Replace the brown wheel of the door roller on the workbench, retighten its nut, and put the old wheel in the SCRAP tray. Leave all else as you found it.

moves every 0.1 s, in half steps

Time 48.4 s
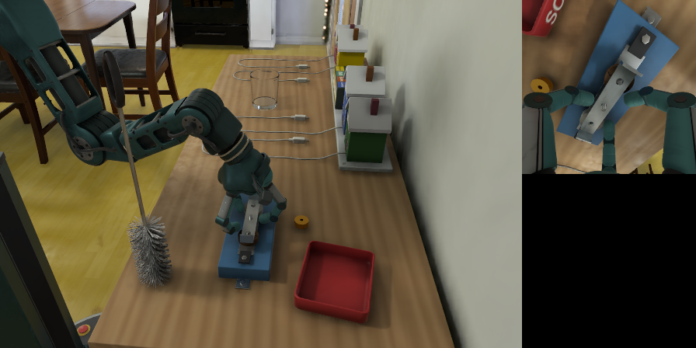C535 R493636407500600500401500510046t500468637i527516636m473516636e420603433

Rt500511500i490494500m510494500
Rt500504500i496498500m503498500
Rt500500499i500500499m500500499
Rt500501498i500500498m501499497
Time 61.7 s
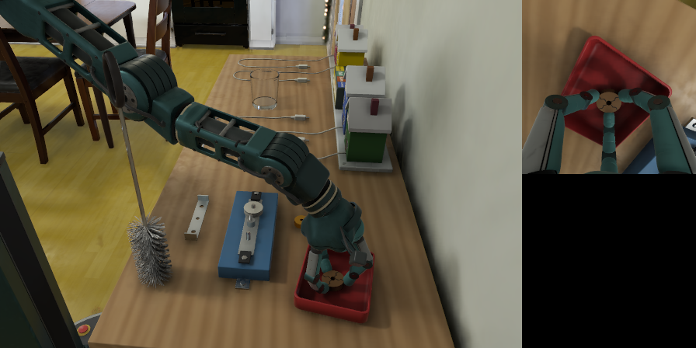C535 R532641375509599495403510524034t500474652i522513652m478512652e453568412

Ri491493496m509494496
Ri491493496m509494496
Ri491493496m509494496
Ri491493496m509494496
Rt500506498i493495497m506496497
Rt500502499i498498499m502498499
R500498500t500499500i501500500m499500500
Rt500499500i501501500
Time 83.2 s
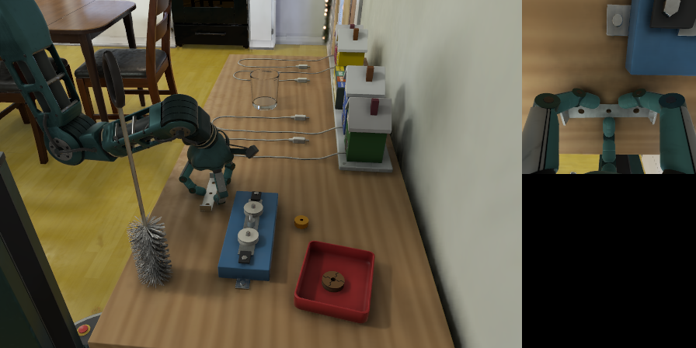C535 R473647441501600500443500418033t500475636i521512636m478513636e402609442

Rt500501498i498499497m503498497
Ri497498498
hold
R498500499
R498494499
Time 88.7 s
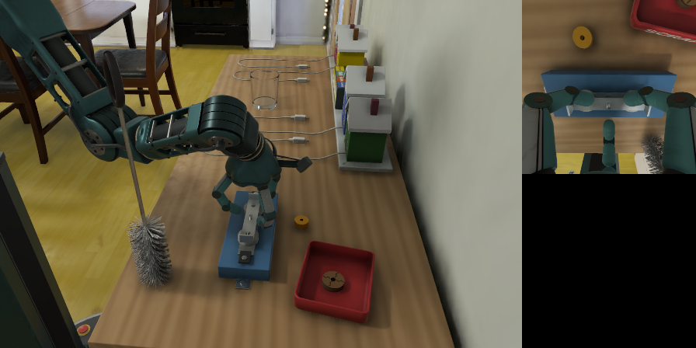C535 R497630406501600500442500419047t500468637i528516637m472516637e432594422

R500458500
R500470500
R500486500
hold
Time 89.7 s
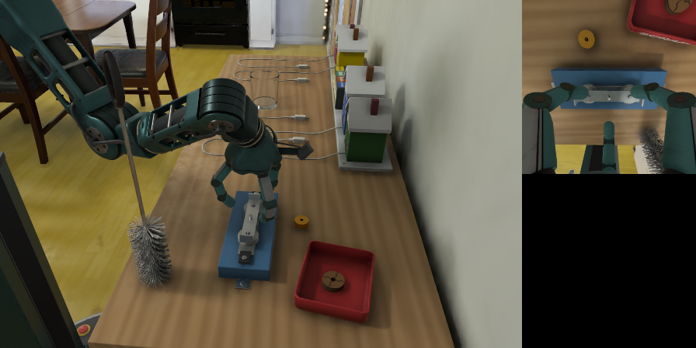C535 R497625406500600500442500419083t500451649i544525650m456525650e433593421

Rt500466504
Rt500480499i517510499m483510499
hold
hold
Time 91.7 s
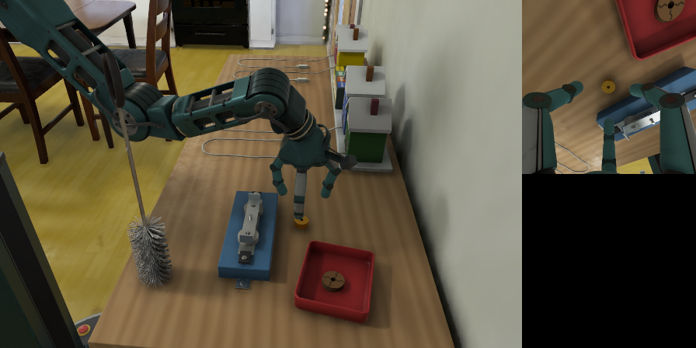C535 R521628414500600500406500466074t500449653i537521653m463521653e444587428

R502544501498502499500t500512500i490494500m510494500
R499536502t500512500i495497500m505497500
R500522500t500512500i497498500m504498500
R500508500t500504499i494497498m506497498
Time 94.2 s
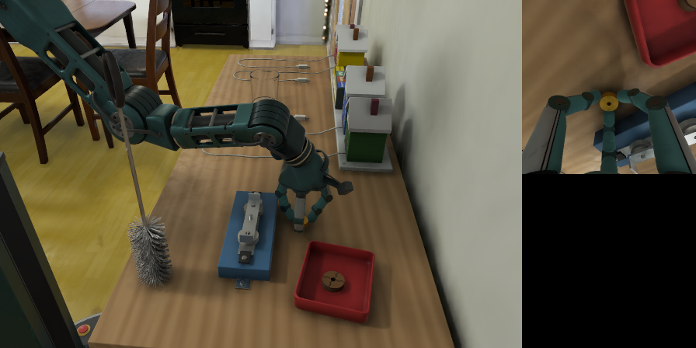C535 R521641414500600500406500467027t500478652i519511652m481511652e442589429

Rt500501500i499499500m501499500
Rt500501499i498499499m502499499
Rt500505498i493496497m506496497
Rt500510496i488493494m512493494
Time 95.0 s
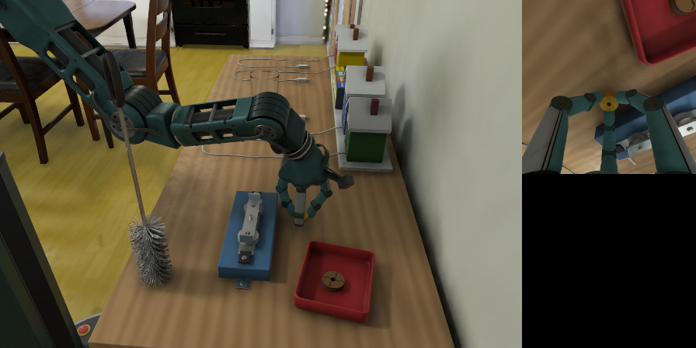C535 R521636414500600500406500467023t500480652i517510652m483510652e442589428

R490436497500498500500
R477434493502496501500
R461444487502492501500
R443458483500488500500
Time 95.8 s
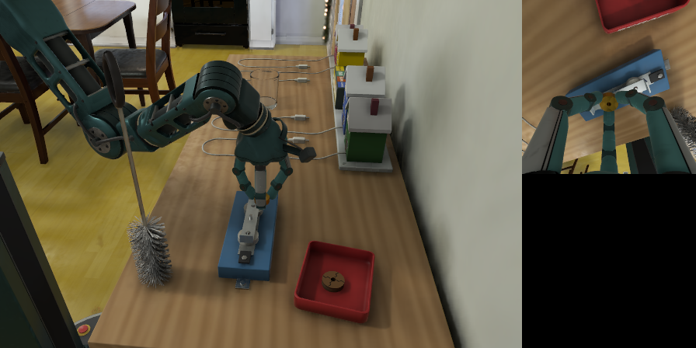C535 R499621407501600500412500453023t500480652i517510652m483510652e432595425

R459508489502492501500
R481518494
R494522498
R500516500
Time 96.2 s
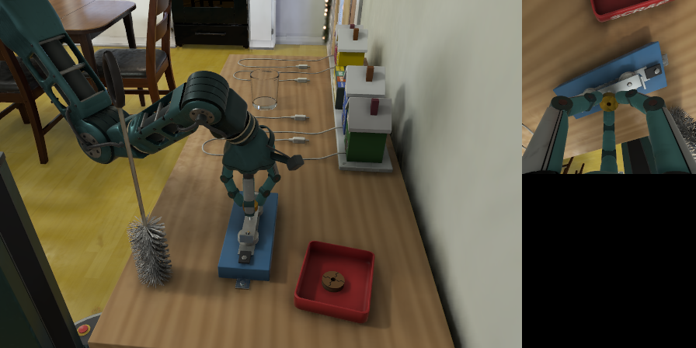C535 R495625406500600500413500451023t500480652i517510652m483510652e428597425

R500510500
hold
hold
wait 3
R500502500
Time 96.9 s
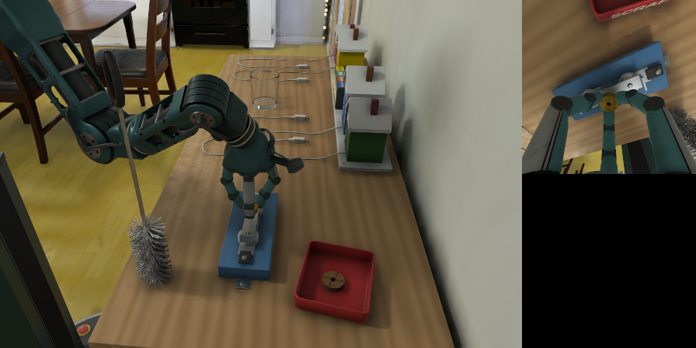C535 R495626406500600500413500451023t500480652i517510652m483510652e428597425

R500506500
R500510500
R500510500
R500508500
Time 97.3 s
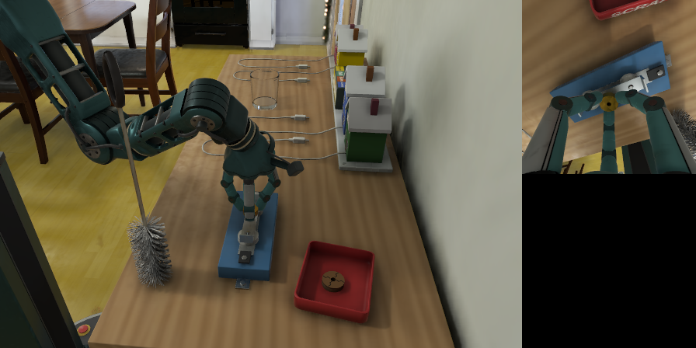C535 R496627406500600500413500451023t500480652i517510652m483510652e427598425

R500506500500502500500
R500504500500514500500
R500502500500532500500
R500500500500558500500
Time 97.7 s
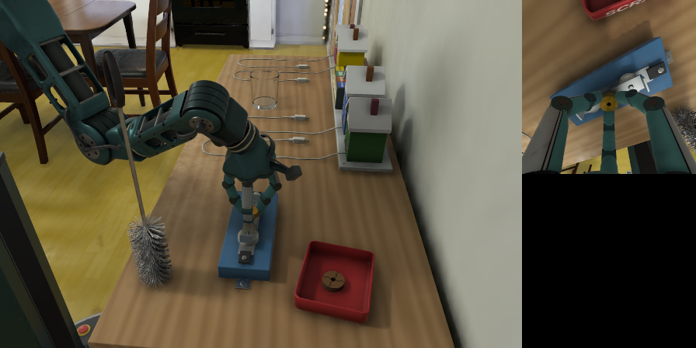C535 R496628406500600501408500460023t500480652i517510652m483510652e426599426

R500500500498574499500
R500500500498568499500
R500500500500548500500
R500500500500524500500
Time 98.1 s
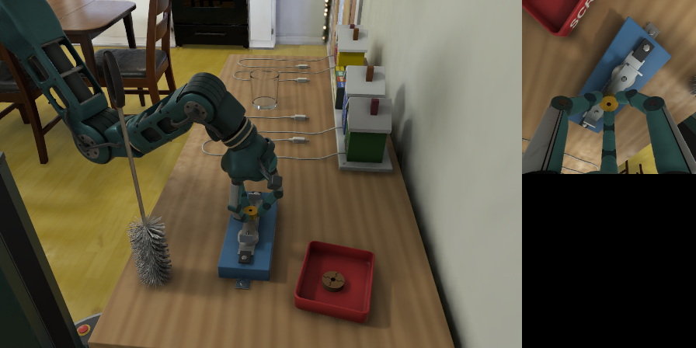C535 R496628406500600500400500505023t500480652i517510652m483510652e424601430

hold
hold
R500498500t500507497i491494496m509494496
Rt500503499i497498499m503498499
R500498500500502500500t500499500i501500500m499500500
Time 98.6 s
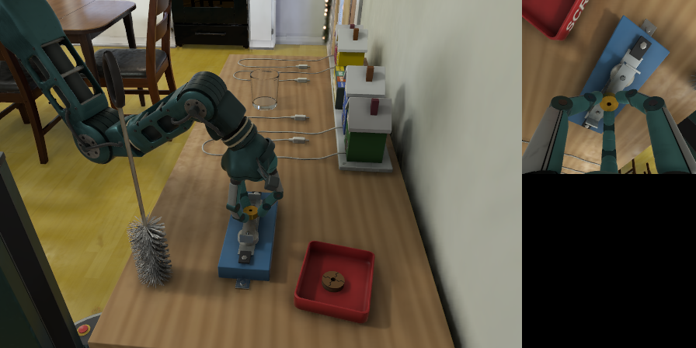C535 R496628406500600500400500508024t500480652i518510652m482510652e424601431

Rt500499500i501501500m499501500
Rt500498500i501501500m499501500
R498500499t500498500i502501500m498501500
R491500498t500494500i505503500m495503500
R481500494t500492500i507504500m493504500
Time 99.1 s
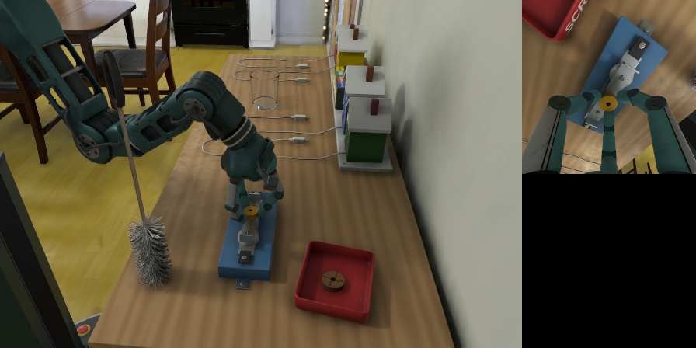C535 R495628406501600500400501509030t500476652i520512652m480512652e423601431

R469500484t500492500i507504500m493504500
R461500477t500495500
R455502485t500499499
R452502501
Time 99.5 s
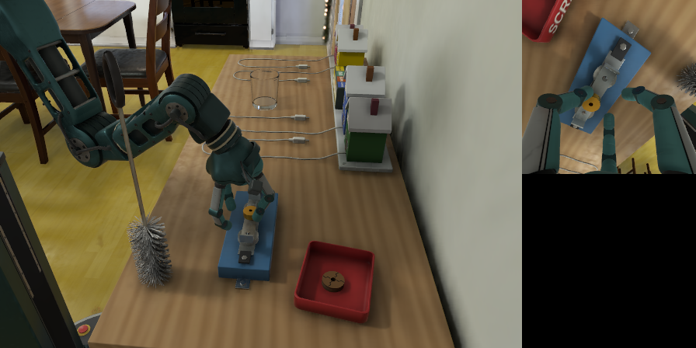C535 R488628402501600500400501509049t500463653i527515652m473515652e419603430

R458502525t500505498
R472502548t500507499
R503500558t500505499
R529500546
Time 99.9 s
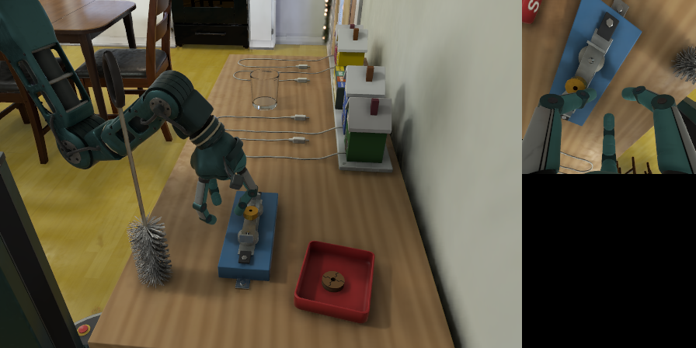C535 R482628409501600500400501509045t500470652i527516652m473516652e414606434

R546502521t500499501
R546502495
R535500472t500497501
R520500459t500496501
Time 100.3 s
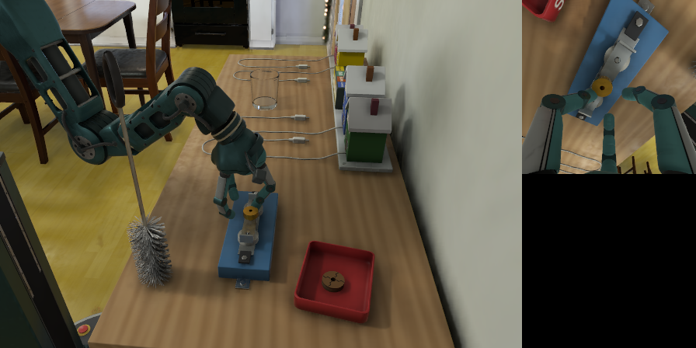C535 R491628411500600500400500508045t500470652i527516652m473516652e420603433

R496500452
R475502458
R460502476
R451502495t500504499
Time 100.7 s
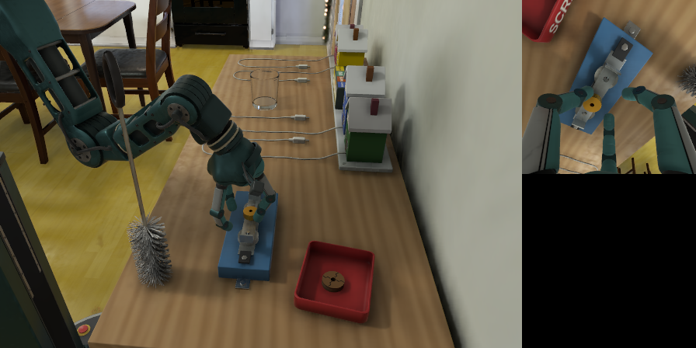C535 R489628402501600500400501509049t500464653i527516652m473516652e419603430

R456502520t500506499
R466502542t500507499
R496500554
R522500548
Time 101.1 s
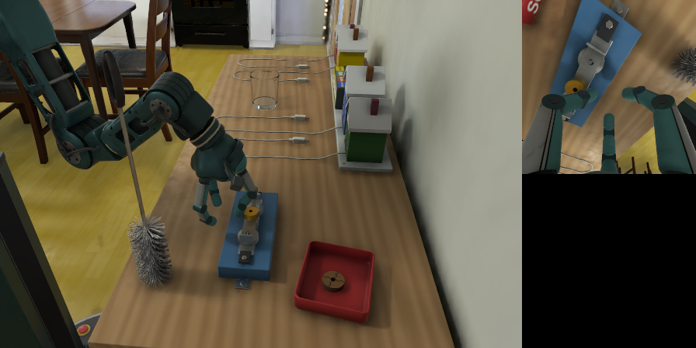C535 R482628408501600500400501509044t500471652i527516652m473516652e414606434

R540502527t500499500
R544502501t500497500
R538500477
R525500461t500495501
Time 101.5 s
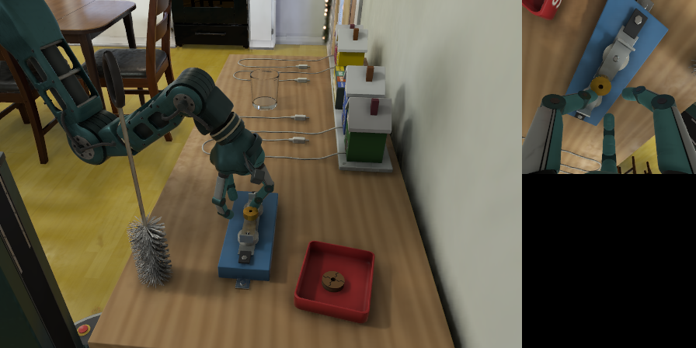C535 R491629411500600500400500508045t500471652i527516652m473516652e420603433

R502500452500500500500
R481500455
R462502470
R452502491
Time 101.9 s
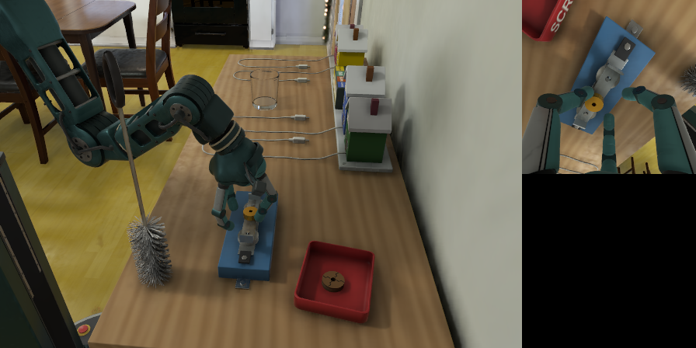C535 R489629403501600500400501508049t500464653i527516652m473516652e419603430

R453502515t500505499
R463502537t500507499
R487502555t500507499
R514502557
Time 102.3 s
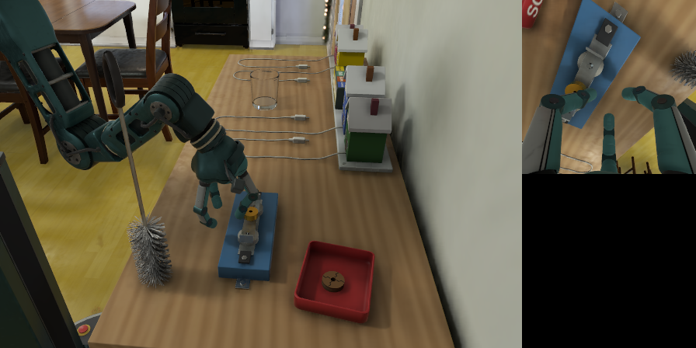C535 R482629407501600500400501510044t500471652i527516652m473516652e414606433

R535502536
R546502508t500498500
R545502481t500498500
R537500466t500497501
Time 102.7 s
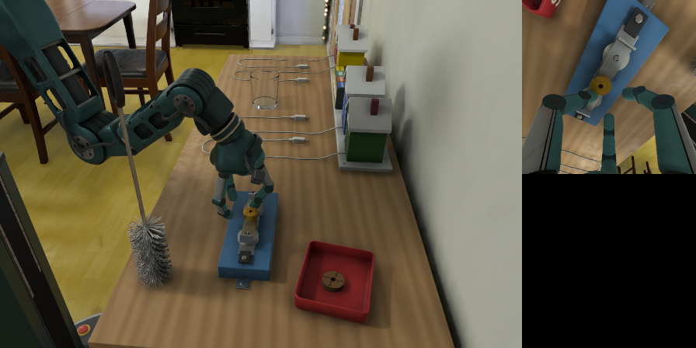C535 R491629411500600500400500508044t500472652i527516652m473516652e420603433

R526498467t500496501
R518500479
Rt500499500
R503500500
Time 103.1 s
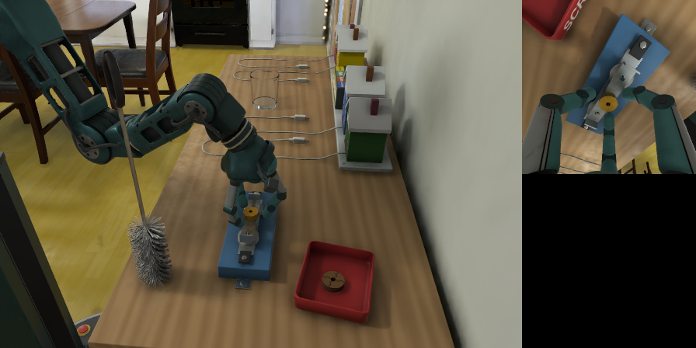C535 R495629406500600501400500508046t500468653i527516652m473516652e424601431

hold
hold
R500500500
hold
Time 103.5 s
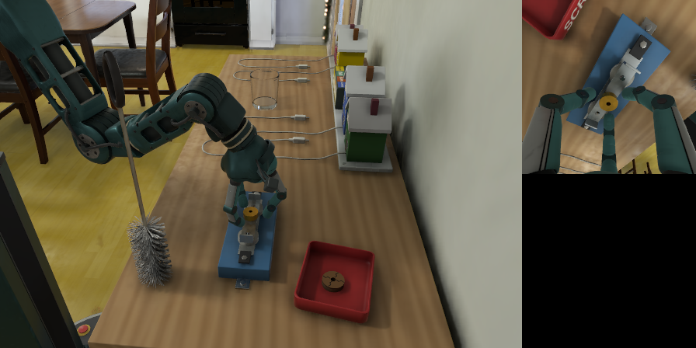C535 R495629406500600500400500509046t500468653i527516652m473516652e423601431

R497500503
R487500518
R479500527
R482500503
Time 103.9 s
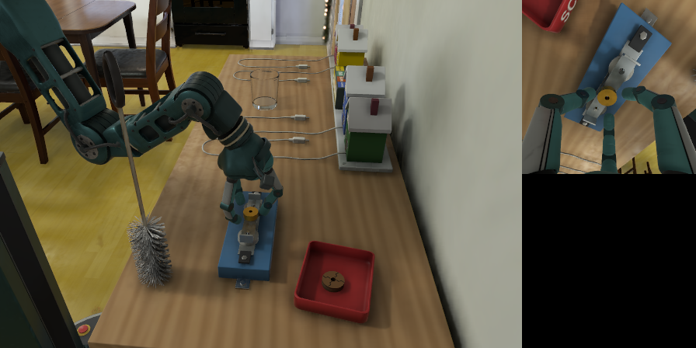C535 R493629409500600500400500509046t500468653i527516652m473516652e421603432

R489498470
R481500457t500501500
R466502463
R451502487t500506499
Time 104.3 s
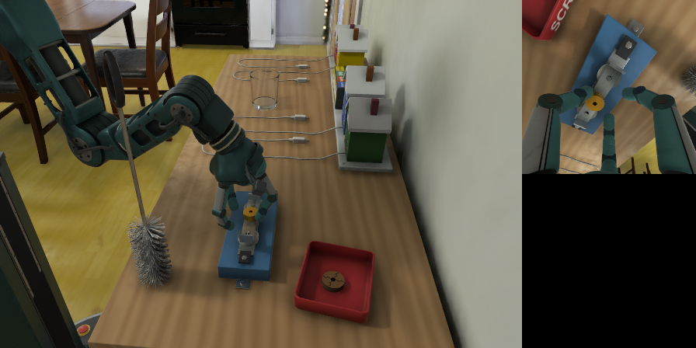C535 R490629403501600500400501508049t500464654i527516652m473516652e419603430

R449500514t500507498
R465500541t500508498
R492500559t500506498
R524502549
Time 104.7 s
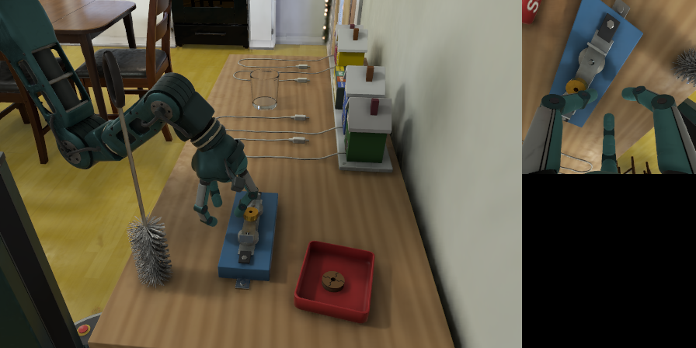C535 R482629408501600500400501509044t500472652i527516652m473516652e414606434

R546504523t500498501
R548502494t500497501
R539500470t500496501
R519498453t500495501
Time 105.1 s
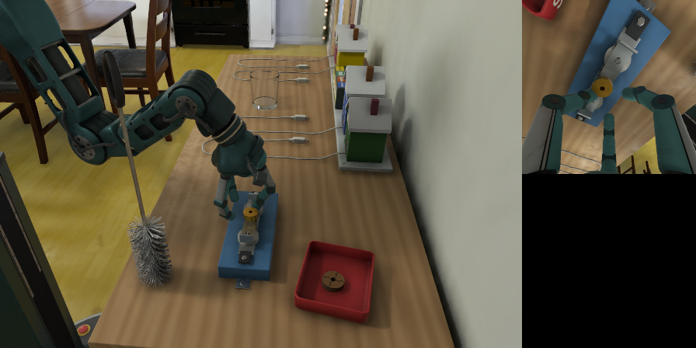C535 R492629410500600501400500508045t500470652i527516652m473516652e420603433

R502500446
R500500469
R508500497
R517500514t500501500
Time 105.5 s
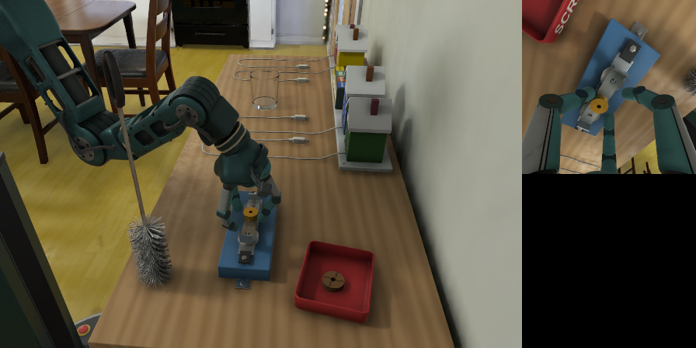C535 R493629404500600501400500508047t500467653i527516652m473516652e422602430

R518500518t500502500
R514500515
R505500507t500501500
hold
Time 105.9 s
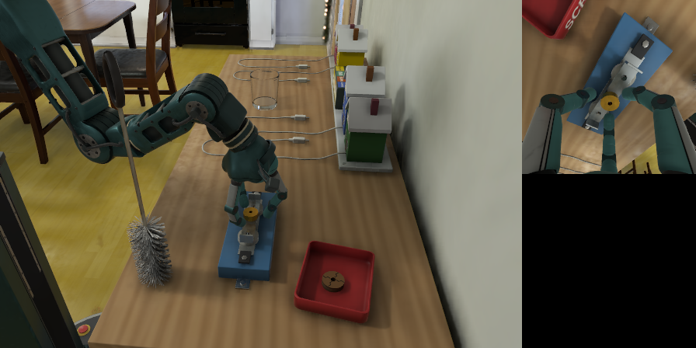C535 R496629407500600500400500508046t500469653i527516652m473516652e424601431

hold
hold
Rt500503500i498499500m502499500
Rt500504499i495497499m505497499
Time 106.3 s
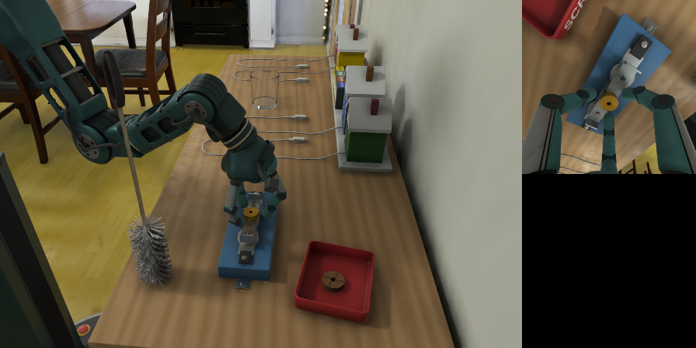C535 R495629407500600500400500509045t500469653i527516652m473516652e423601431

Rt500515494i482489492m518489492
Rt500503499i497498499m503498499
R498500499t500511496i487492494m513492494
Rt500494503i506504503m492504504
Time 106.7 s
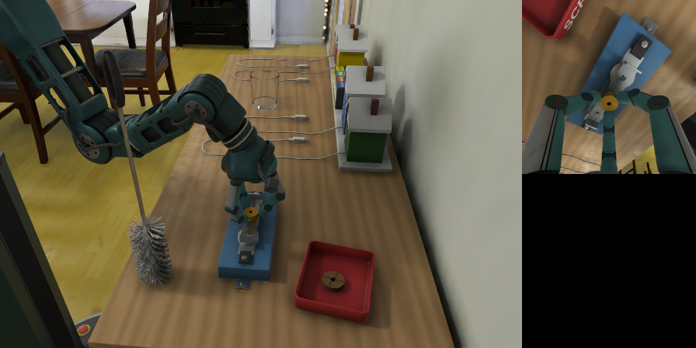C535 R495629406500600500400500509027t500478650i519511650m482510649e423601431

R503500500t500494503i507504504
R513498506t500492503i509505504m491505504
R521498513t500497501i504502501m496502501
R507498516i500500499m499500500
